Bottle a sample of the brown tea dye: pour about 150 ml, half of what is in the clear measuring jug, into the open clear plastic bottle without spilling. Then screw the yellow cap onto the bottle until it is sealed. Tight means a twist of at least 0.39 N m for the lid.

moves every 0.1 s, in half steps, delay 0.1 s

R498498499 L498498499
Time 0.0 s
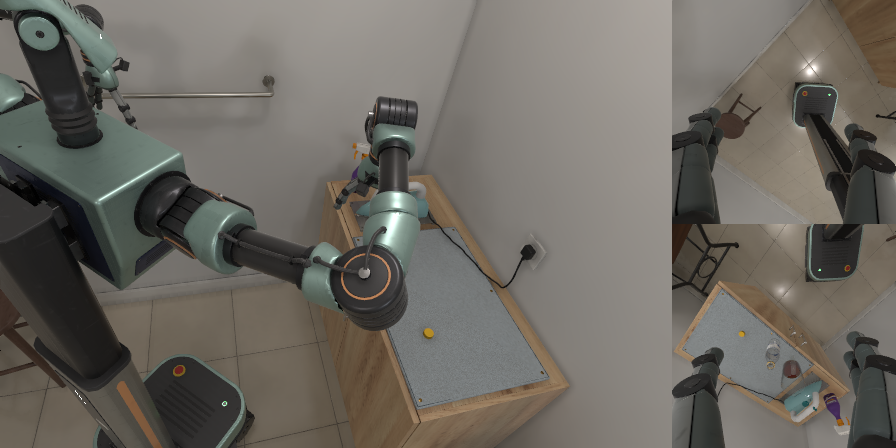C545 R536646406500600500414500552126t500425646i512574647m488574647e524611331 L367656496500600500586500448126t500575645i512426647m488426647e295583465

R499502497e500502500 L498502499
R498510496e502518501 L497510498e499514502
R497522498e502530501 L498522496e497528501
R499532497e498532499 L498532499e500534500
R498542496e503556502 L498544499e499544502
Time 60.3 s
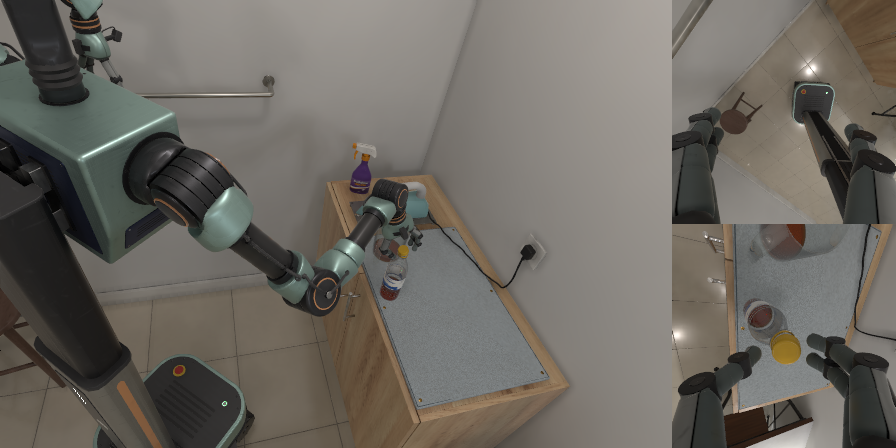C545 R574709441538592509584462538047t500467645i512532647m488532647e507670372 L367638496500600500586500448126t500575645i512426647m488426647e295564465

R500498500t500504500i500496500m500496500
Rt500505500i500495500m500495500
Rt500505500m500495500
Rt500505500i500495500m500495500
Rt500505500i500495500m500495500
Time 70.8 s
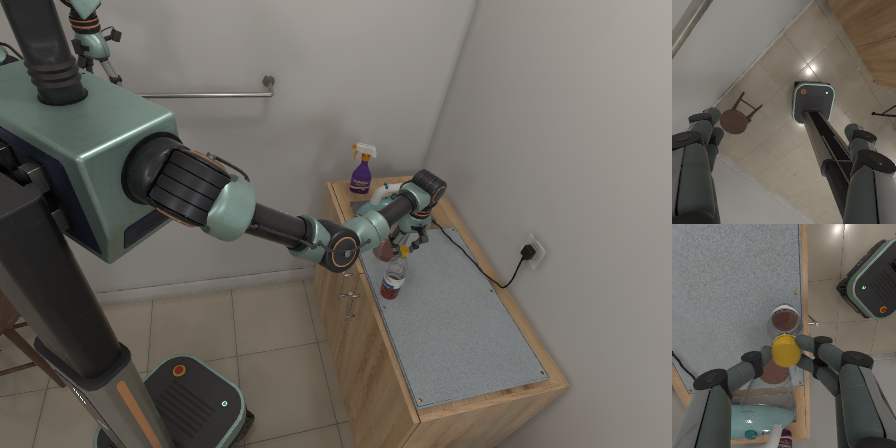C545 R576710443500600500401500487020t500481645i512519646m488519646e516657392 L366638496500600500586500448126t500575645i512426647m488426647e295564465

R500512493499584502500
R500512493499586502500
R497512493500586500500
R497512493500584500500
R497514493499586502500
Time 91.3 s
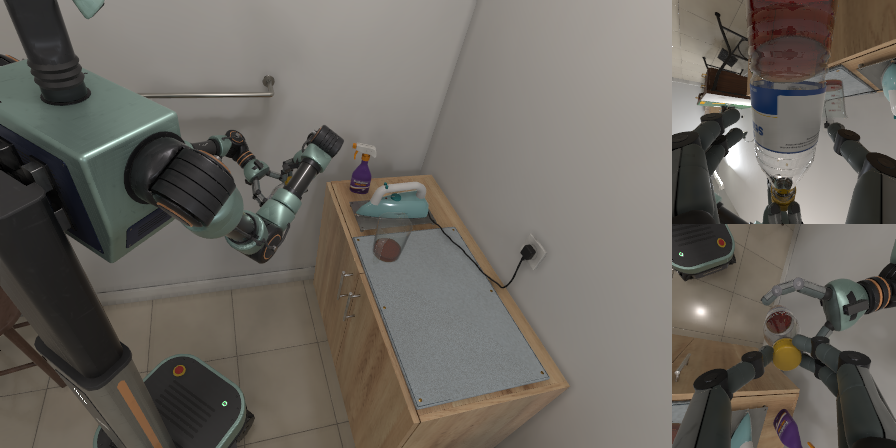C545 R489698493462587532450451571020t500482644i512517646m488522647e473675410 L479721501572544447560498580092t500556646i512446647m488447647e391666473

hold
hold
hold
hold
R502496497500500500500t500527487i500482492m500473488 L495496501
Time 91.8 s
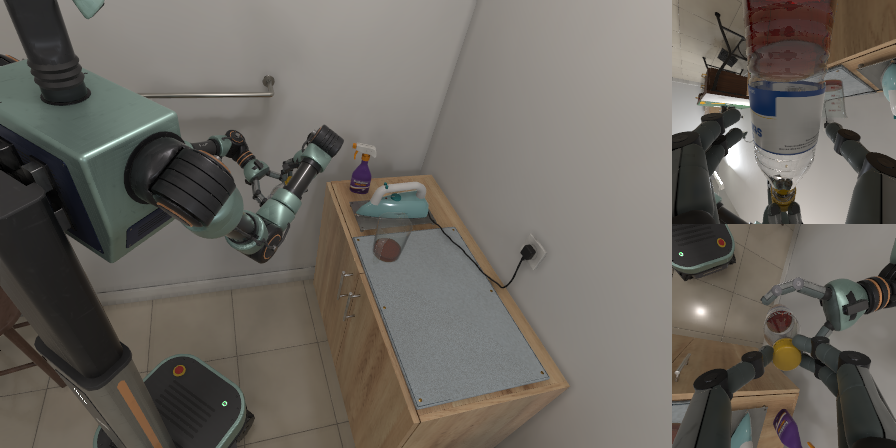C545 R489698493462587532450451571020t500482644i512517646m488522646e473675410 L479721501572544447560498580090t500554645i512447647m488447647e391666473

R513496487499500497500 L483488509
R529494475498500496500 L472480516
R544496461497502493500 L462474521
R559498449495504490500 L453472528
R571506433495506485500 L451470531
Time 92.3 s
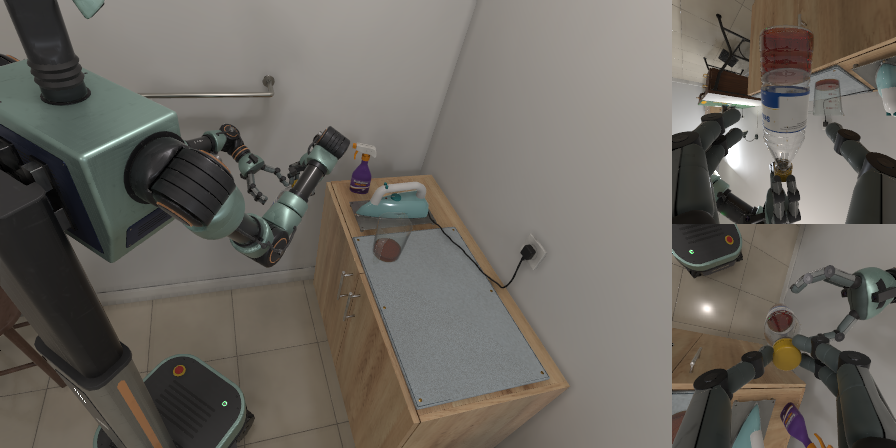C545 R498697486466589530448456573020t500482644i512517646m488521646e479676405 L472717506572544447560498580090t500554645i512447647m488447647e386668473

R580512425494506483500 L452468530
R582516421491506483500 L452468530
R588518420490508482500 L455472529
R587518421490508482500 L462476524
R588518422490508482500 L471482518
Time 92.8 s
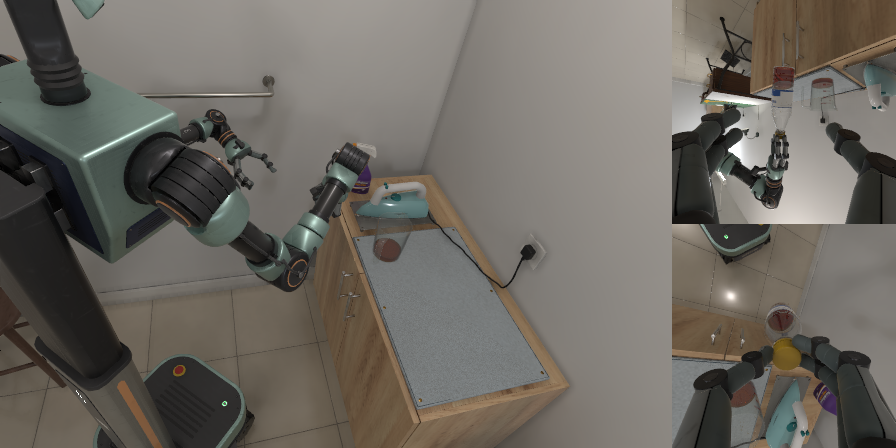C545 R518702468481595525447468579020t500482644i512517646m488521646e490677392 L462710513572544447560498580090t500554645i512447647m488447647e380669476

R592512424488510486500 L483490509
R593508430487512487500
R600504434486514489500
R601498444486516492500
R609490451483522494500
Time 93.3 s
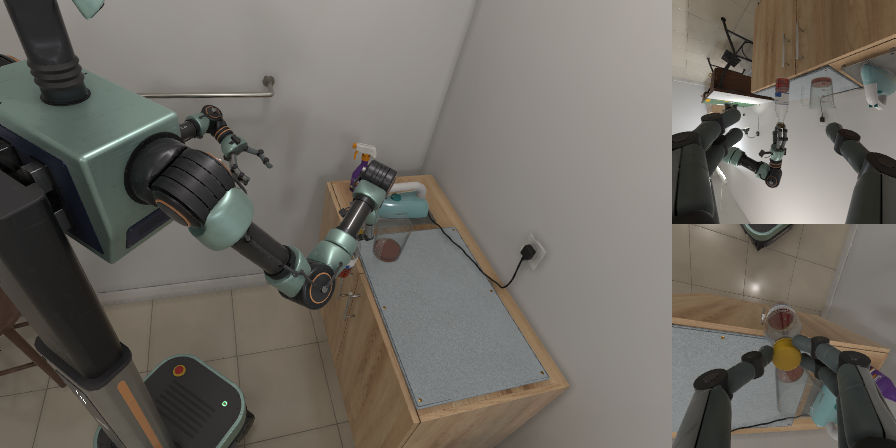C545 R543705450494599515453484587020t500482644i512516646m488521646e504672378 L459709515572544447560498580090t500554645i512447647m488447647e378669478

R609484458483526494500
R604482471484530495500
R596488483488532497500
R577504492489528498500
R552520499492522498500
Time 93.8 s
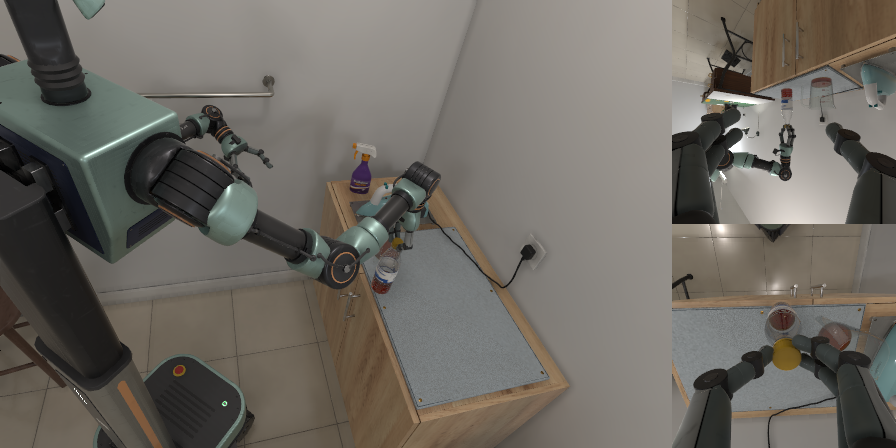C545 R571703442498600503476497597020t500482644i512516646m488521646e515660383 L460709515572544447560498580090t500554645i512447647m488447647e378669478

R525528501
R503526502499506497500
R496522500
R496516500499502497500
Rm500472487
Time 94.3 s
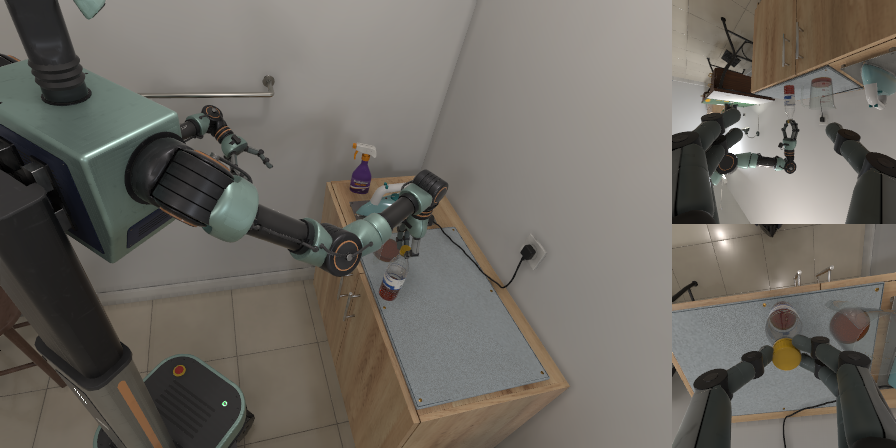C545 R576710442499600500484500599020t500482644i512516646m488521646e516657389 L460709515572544447560498580090t500554645i512447647m488447647e378669478

R496500500
hold
hold
hold
hold
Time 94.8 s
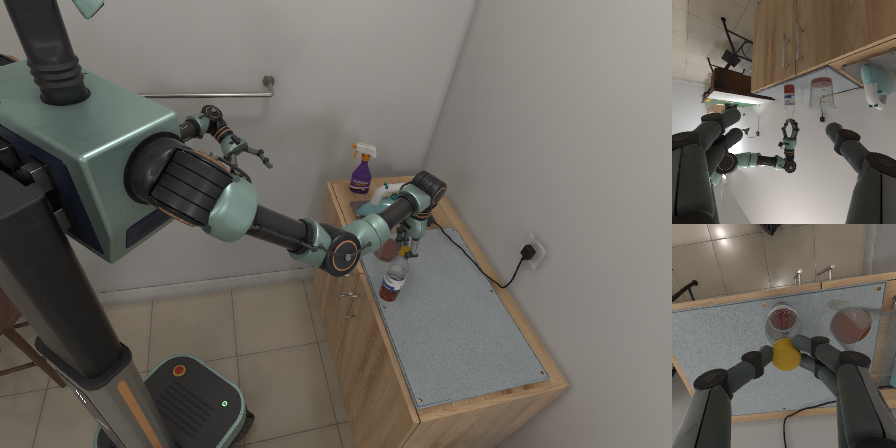C545 R576711442500600500484500599020t500482644i512516646m488521646e516658390 L459709515572544447560498580090t500554645i512447647m488447647e378669478

Rt500518493i500488496m500481493
Rt500504499i500497499m500495499
Rt500499500i500501500m500501500
Rt500498500i500502500m500502500
Rt500497500i500503500m500503500
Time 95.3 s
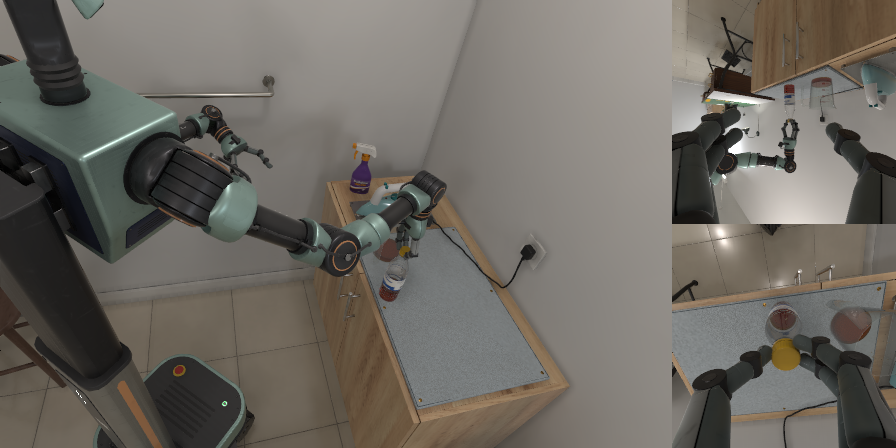C545 R576711442500600500484500599024t500479645i512518646m488523647e516658390 L459709515572544447560498580090t500554645i512447647m488447647e378669478

Rt500495500i500507500m500505500
Rt500489500i500514500m500510500
Rt500491500i500511500m500506500
hold
hold
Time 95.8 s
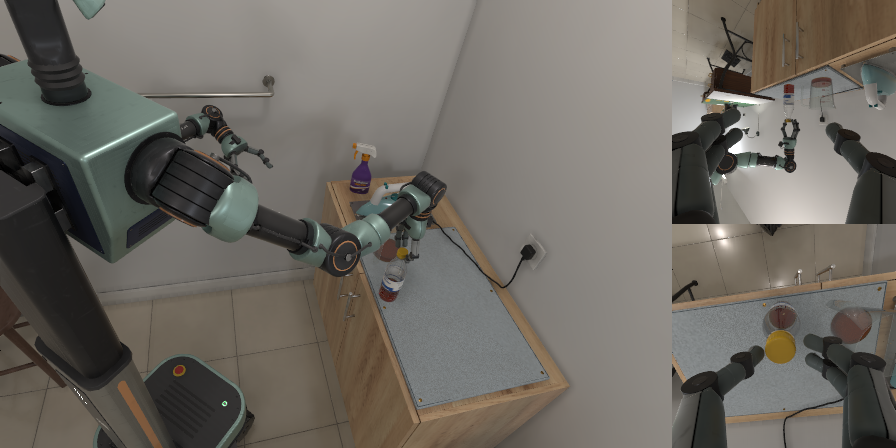C545 R576711442500600500484500599044t500469645i512530646m488531647e516658390 L460709515572544447560498580090t500554645i512447647m488447647e378669478

R498492499t500494501i500506501m500505500
R498480499t500493501i500507501m500507500
R498464499t500493500
R497444498500500496500i500504500
R497432498503500490500
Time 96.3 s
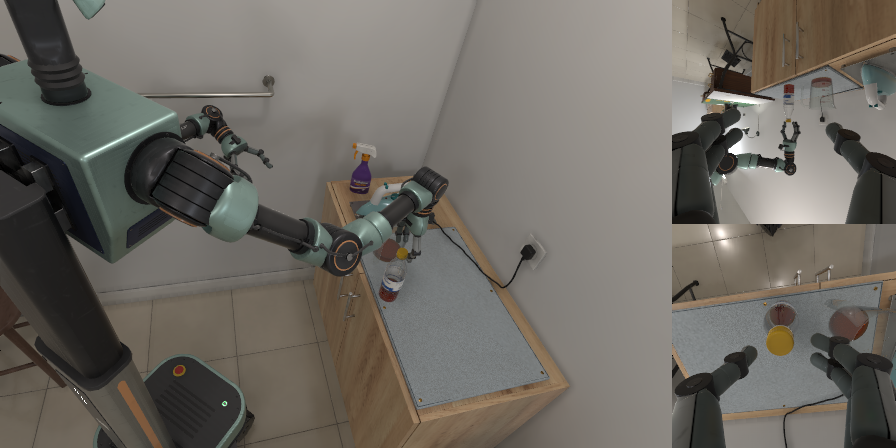C545 R576706442500600500484500599058t500462646i512537647m488537647e516657390 L460709515572544447560498580090t500554645i512447647m488447647e378669478

R495428497504500486500
R495434497505500484500
R496448500503500488500
R496464500502500492500
R497482501500500496500
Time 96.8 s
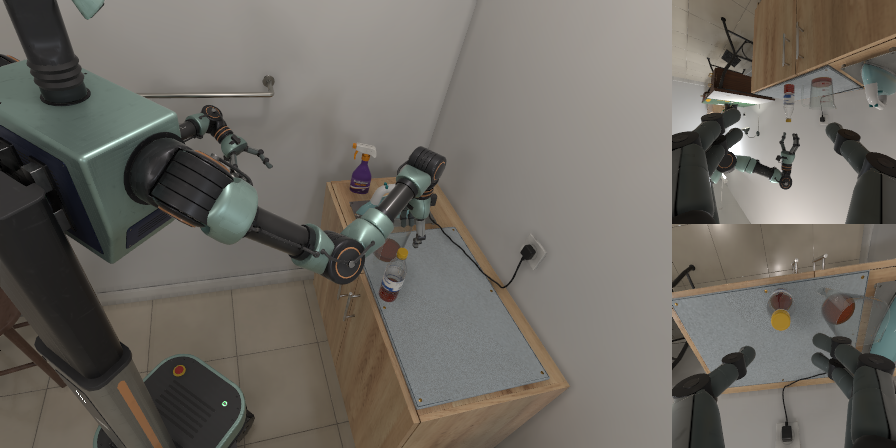C545 R576691442512599503484499599060t500461645i512538647m488538647e517657384 L459709515572544447560498580090t500554645i512447647m488447647e378669478

hold
R497498498
hold
hold
hold
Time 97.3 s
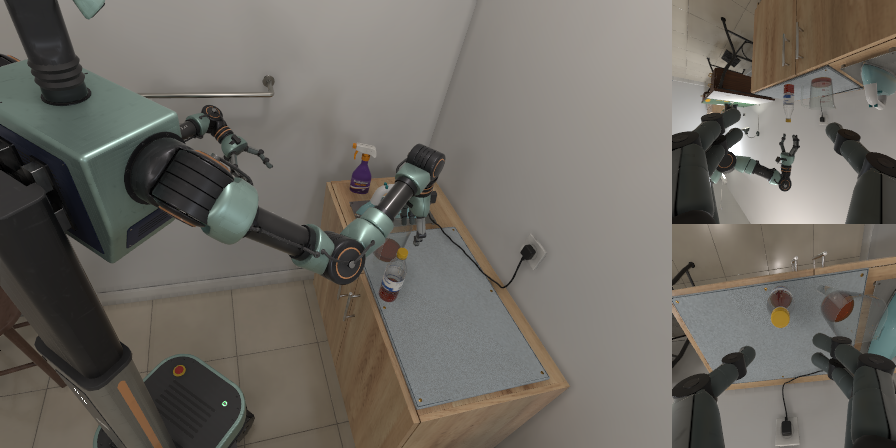C545 R576690442513599503484499599060t500461645i512538647m488538647e517657384 L460709515572544447560498580090t500554645i512447647m488447647e378669478

hold
hold
hold
hold
hold
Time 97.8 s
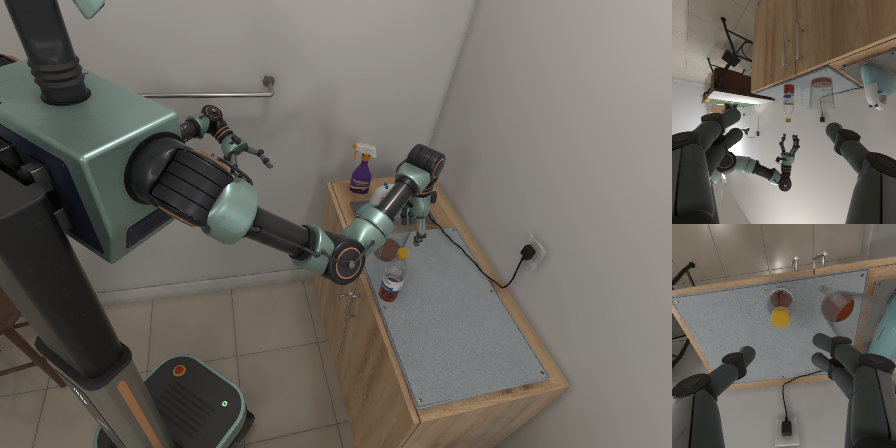C545 R576690442513599503484499599060t500461645i512538647m488538647e517657384 L460709515572544447560498580090t500554645i512447647m488447647e378669478

hold
hold
hold
hold
hold
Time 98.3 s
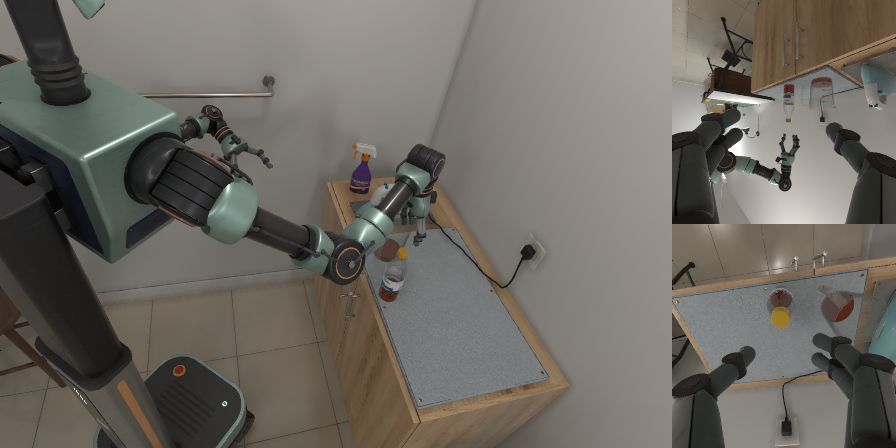C545 R576690442513599503484499599060t500461645i512538647m488538647e517657384 L460709515572544447560498580090t500554645i512447647m488447647e378669478

done
